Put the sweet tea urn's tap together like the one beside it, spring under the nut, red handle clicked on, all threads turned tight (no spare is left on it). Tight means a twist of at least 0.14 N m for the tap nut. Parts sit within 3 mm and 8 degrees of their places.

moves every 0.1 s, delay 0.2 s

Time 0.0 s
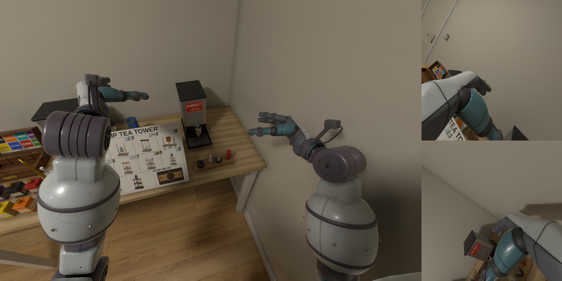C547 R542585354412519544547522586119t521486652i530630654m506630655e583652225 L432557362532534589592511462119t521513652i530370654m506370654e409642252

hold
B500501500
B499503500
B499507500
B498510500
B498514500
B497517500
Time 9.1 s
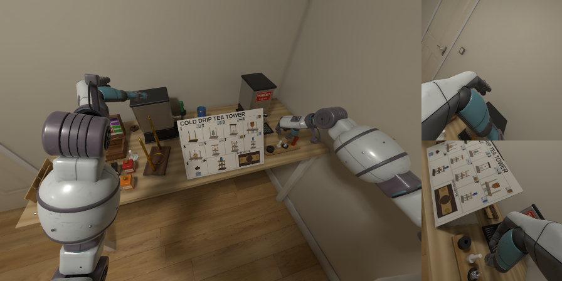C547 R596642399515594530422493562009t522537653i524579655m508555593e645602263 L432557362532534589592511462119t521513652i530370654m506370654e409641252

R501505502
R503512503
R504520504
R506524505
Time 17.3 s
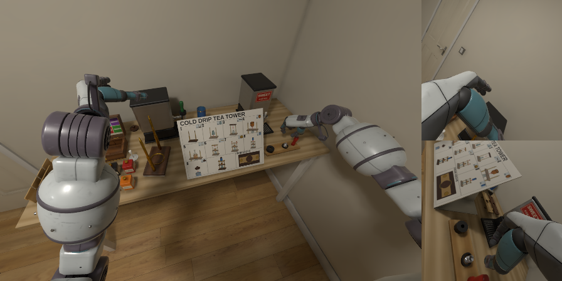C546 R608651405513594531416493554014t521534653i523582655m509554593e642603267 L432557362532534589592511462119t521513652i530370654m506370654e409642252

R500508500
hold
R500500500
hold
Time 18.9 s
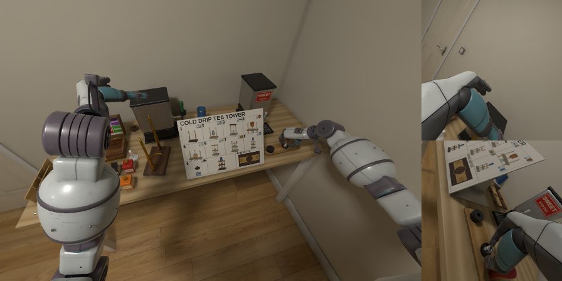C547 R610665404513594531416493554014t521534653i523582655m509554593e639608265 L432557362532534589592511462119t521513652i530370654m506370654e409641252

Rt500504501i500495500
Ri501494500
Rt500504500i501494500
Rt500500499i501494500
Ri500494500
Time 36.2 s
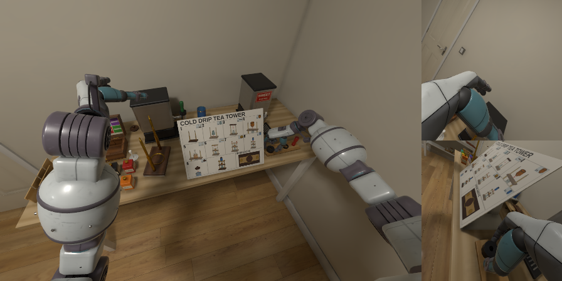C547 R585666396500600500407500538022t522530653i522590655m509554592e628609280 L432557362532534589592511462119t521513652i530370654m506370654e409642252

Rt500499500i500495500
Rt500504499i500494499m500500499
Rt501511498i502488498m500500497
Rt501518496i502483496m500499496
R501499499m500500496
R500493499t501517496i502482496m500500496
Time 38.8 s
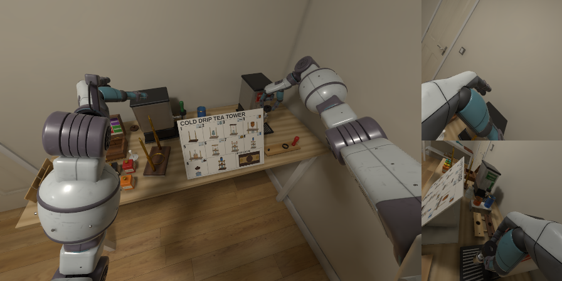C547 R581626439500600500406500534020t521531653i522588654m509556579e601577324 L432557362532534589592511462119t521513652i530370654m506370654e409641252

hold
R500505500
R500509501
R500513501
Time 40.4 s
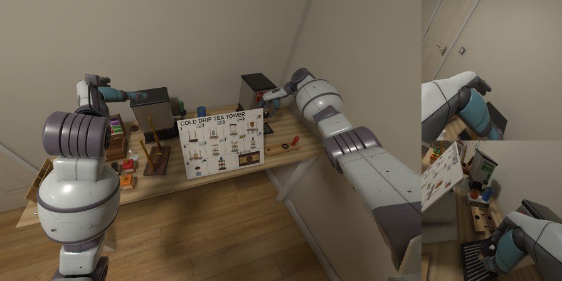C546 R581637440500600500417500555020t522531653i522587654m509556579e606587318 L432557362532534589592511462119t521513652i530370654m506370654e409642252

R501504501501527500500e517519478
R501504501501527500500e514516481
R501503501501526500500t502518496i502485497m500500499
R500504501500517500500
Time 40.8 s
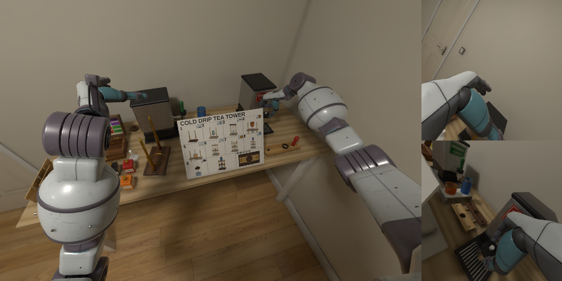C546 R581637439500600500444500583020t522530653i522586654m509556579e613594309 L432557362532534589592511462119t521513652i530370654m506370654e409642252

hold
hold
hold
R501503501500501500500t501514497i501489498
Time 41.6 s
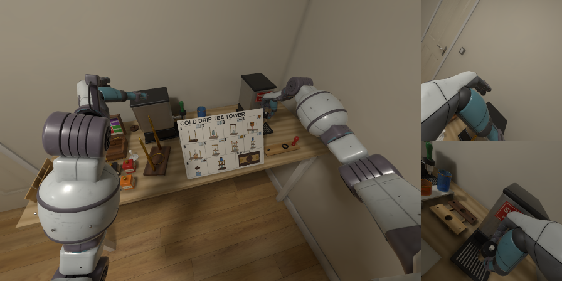C546 R581637439500600500458500591022t521529653i522587654m509556578e614596306 L432557362532534589592511462119t521513652i530370654m506370654e409642252

R500501501t501500500i500501500
R500497500501497499500t500498500i499503500
R500493500502494497500t500496500i500504500
R499487500504489495500i500502500
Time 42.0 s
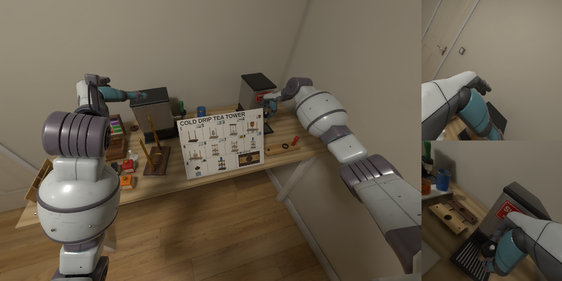C547 R581637439501600501456500590026t522527653i522590654m509556578e614596306 L432557362532534589592511462119t521513652i530370654m506370654e409641252

R499483499505485493500t500497500i500501500m500499504
R501485495506482492500i500501500m500499507
R503489491505482492500m500500507
R505495491504486493500m499500508
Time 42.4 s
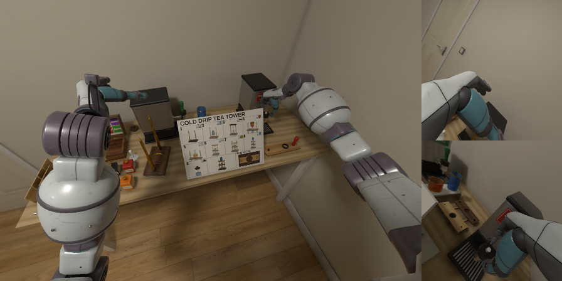C547 R582631438511599510437499578029t522523653i522592654m509555583e617594306 L432557362532534589592511462119t521513652i530370654m506370654e409641252

R505498493503491496500m499500507
Rm500499506
R501500499500499500500m500500503
Rm500500502
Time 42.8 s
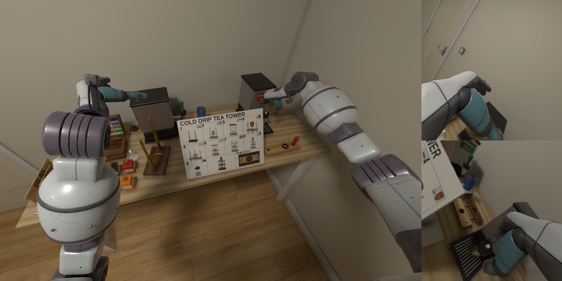C547 R583630436514598515429500570030t522523653i522592654m509554592e620593303 L432557362532534589592511462119t521513652i530370654m506370654e409642252

hold
R500501499
R502503498
R503506496
R502508497
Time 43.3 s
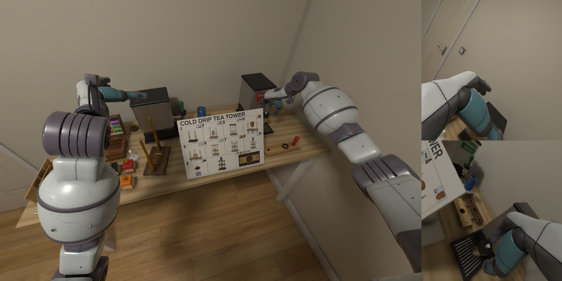C547 R583630436514598515429500570030t522523653i522592654m508554593e620593303 L432557362532534589592511462119t521513652i530370654m506370654e409641252

R501509499
R503506503
R507505505
R511505505499500499500i499501501
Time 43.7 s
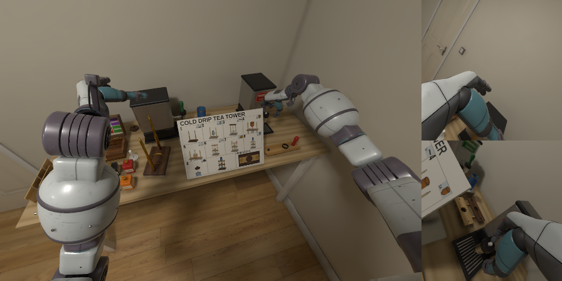C546 R584632435514598516429499570029t522523653i522592654m508554593e621594303 L432557362532534589592511462119t521513652i530370654m506370654e409642252

R513505503
R514505499i499502501
R513506495
R511506493i499501500
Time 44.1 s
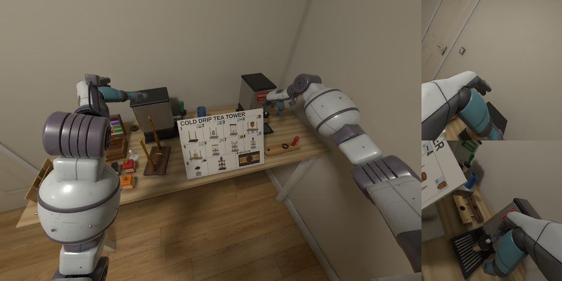C546 R589632436514598516428499570030t522523653i522593655m508554593e621593303 L432557362532534589592511462119t521513652i530370654m506370654e409642252

R508506491
R505506489
R502505488i500496500
R498505488
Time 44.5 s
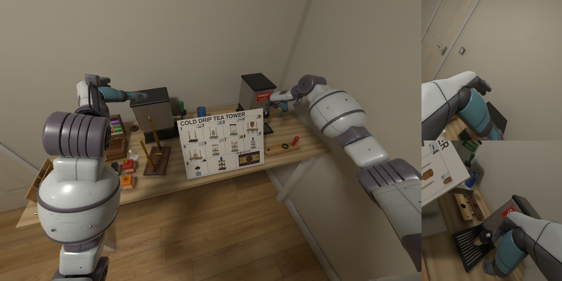C546 R592632433514598516429499570032t522523653i521597655m508554593e625594299 L432557362532534589592511462119t521513652i530370654m506370654e409642252

R495505489i500495499
R492506491
R490506493i500496499
R489505496
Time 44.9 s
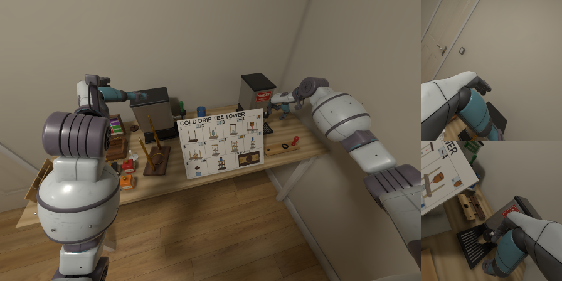C546 R591632429514598516429499570030t522523653i521594655m508554593e627595296 L432557362532534589592511462119t521513652i530370654m506370654e409642252

R489505498
R489505501
R489505504i500500501
R491505508
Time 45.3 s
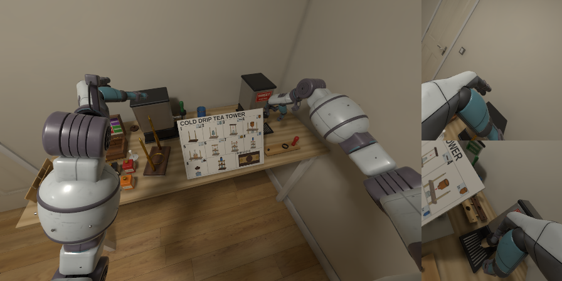C546 R586632428514598516429499570029t522523653i522591654m508554593e626596296 L432557362532534589592511462119t521513652i530370654m506370654e409642252

R493505510i499502501
R496506511i499505501
R499506512i498507501
R503506513i498508501
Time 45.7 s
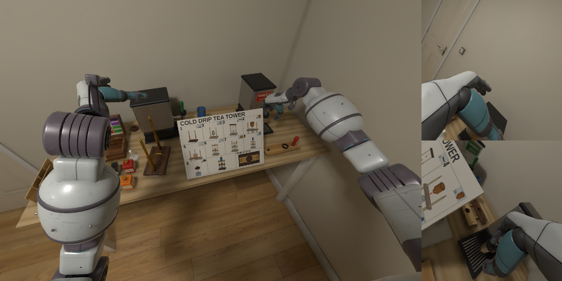C546 R583632431514598515429499570027t522523653i523587654m508554593e623596300 L432557362532534589592511463119t521513652i530370654m506370654e410642252

R506506512i498507501
R509506510i499506500
R511506508i499506500
R512506505
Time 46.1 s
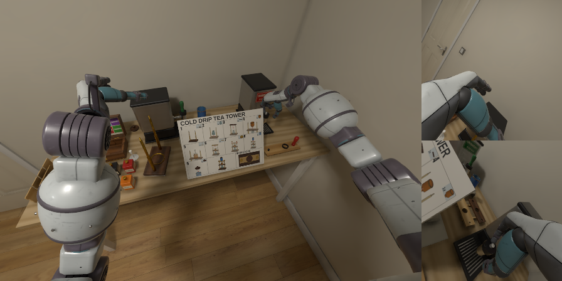C546 R584632435514598515428499570030t522523653i522592655m508554593e620595303 L432557362532534589592511463119t521513652i530370654m506370654e409642252

R513505502
R513505499
R512505496
R511505493
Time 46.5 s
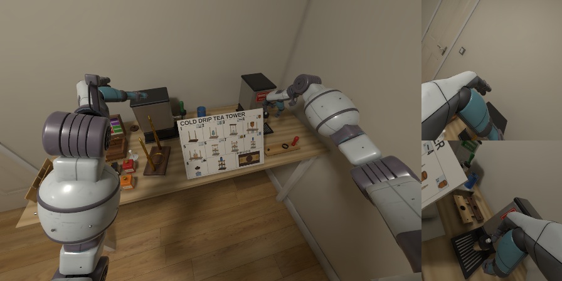C546 R589632436514598516428499570031t522523653i521595655m508554593e621594303 L432557362532534589592511462119t521513652i530370654m506370654e410642252

R509505491i499499500
R505505489i500497500
R502505488i500494500
R498505487i500493500e509501491
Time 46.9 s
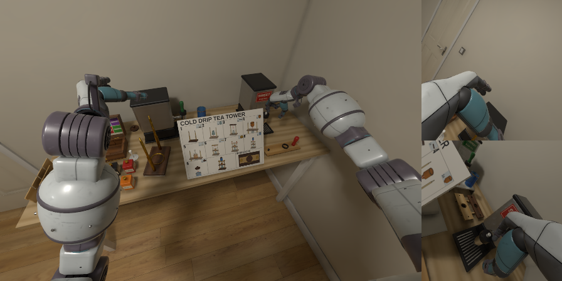C547 R592632433514598516429499570033t522523653i521600655m508554593e625594299 L432557362532534589592511462119t521513652i530370654m506370654e409642252

R494505488i500493500
R491505490i500494500
R490505493i500495500
R489505496
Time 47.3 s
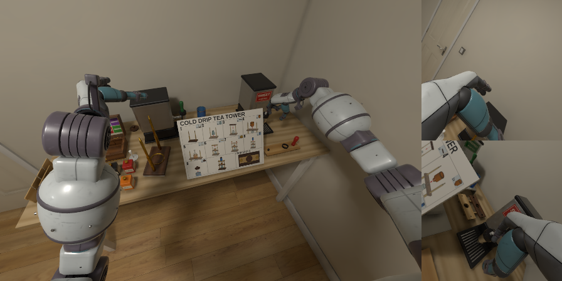C546 R591632429514598516429499570031t522523653i521594655m508554593e628595296 L432557362532534589592511462119t521513652i530370654m506370654e409641252

R488506499
R488506502
R489506504
R491506507
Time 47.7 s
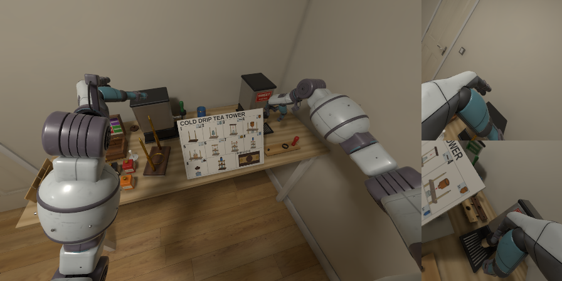C546 R586632428514598516429499570029t522523653i522590655m508554593e627596296 L432557362532534589592511462119t521513652i530370654m506370654e409642252

R492506510i499503500
R495506512i499506500
R499505512i498509501
R505505512i498510501
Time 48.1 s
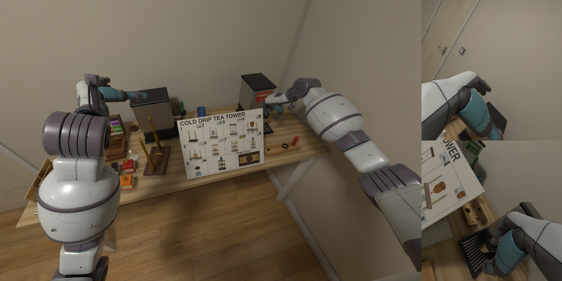C546 R583633431514598515429499570026t522523653i523585654m508554593e623596300 L432557362532534589592511463119t521513652i530370654m506370654e409642252

R507505510i498508501
R506505506i498506500
Ri499505500
hold
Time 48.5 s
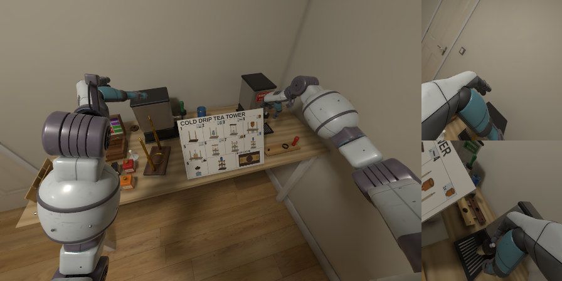C546 R584633434514598515428499570030t522523653i522592654m508554593e621595302 L432557362532534589592511463119t521513652i530370654m506370654e410642252

hold
R504505504
R508505506i499503501
R511505505
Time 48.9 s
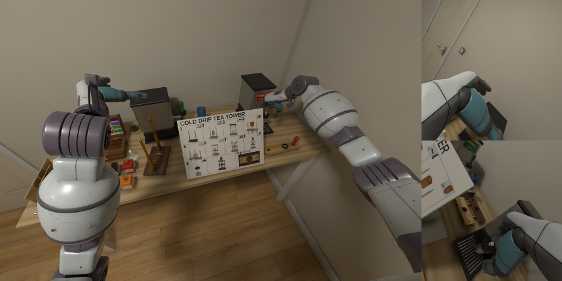C546 R585633435514598516428499570031t522523653i521594654m508554593e621595302 L432557362532534589592511463119t521513652i530370654m506370654e409642252

R512505502i499502501
R513505499
R512505497i499500500
R510505494i500498500
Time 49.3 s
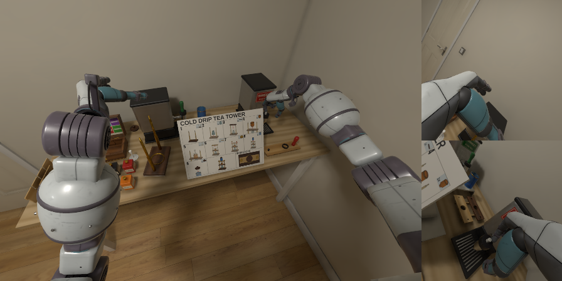C546 R589633436514598516429499570032t522523653i521596655m508554593e622594302 L432557362532534589592511462119t521513652i530370654m506370654e409641252

R508505492i500497500
R505505490i500495500
R503505488i500494499
R499505487i500493499
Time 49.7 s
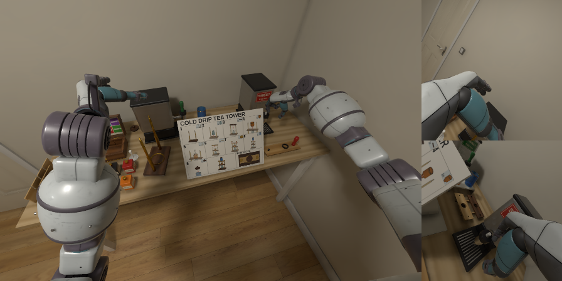C547 R592633433514598516429499570033t522523653i521598655m508554593e625594299 L432557362532534589592511462119t521513652i530370654m506370654e409641252

R497505488i500494499
R494505491i500495500
R493505492i500495500
R490505494
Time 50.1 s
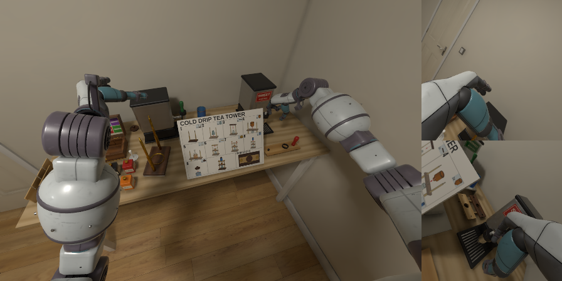C546 R591633429514598516429499570031t522523653i521594655m508554593e627595296 L432557362532534589592511462119t521513652i530370654m506370654e409641252

R490505496
R489505500
R489505502
R490505505
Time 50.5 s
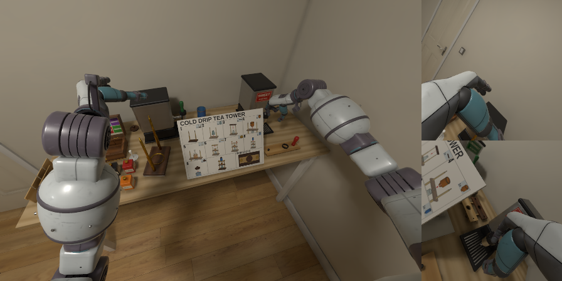C546 R587633427514598516429499570029t522523653i522590655m508554593e627596295 L432557362532534589592511462119t521513652i530370654m506370654e409641252

R491505507i499501500
R493505509i499503500
R496505511i499506501
R500505512i499507501
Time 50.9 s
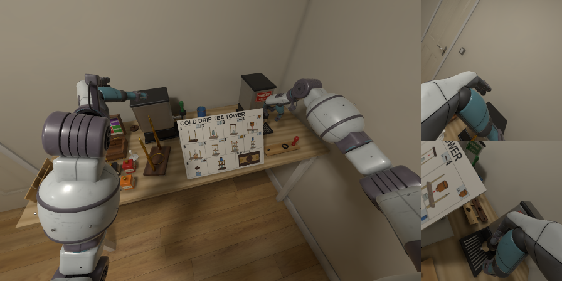C546 R584633429514598515429499570027t522523653i522586654m508554593e624596298 L432557362532534589592511463119t521513652i530370654m506370654e409642252

R503505512i498508501
R506505512i498509501
R509506510i498508500
R511505508i498506500
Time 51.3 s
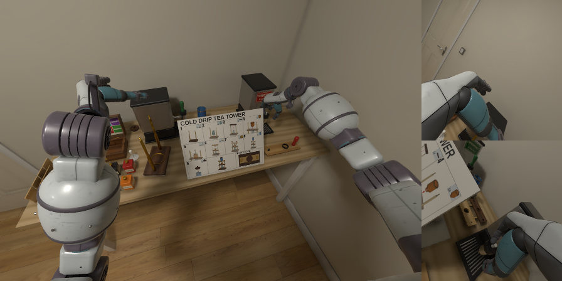C546 R583633434514598515428499570029t522523653i522590654m508554593e621595302 L432557362532534589592511463119t521513652i530370654m506370654e410642252

R512505505
R512505502
R512504498499500499500
R508499498498497500500i500498500
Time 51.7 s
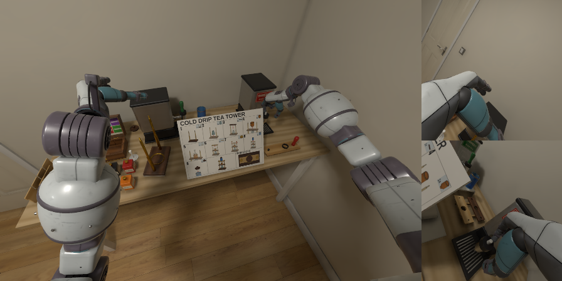C546 R587633436514598515428499570032t522523653i521597655m508554593e621594303 L432557362532534589592511463119t521513652i530370654m506370654e409642252

R504494499496493501500i500495500
R497488502494486504500i500493500
R492484504492481505500i501491500
R486488507491479505500i500496500
